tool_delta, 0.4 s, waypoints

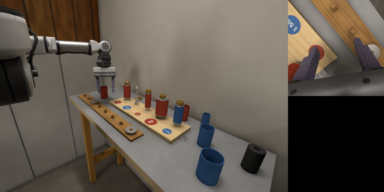R -194 230 674, 8 96 -27, -97 0 -26, 60. Base. Camera 327, 2 35 94, 100 -4 0

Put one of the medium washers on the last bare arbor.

R452568517518511448500
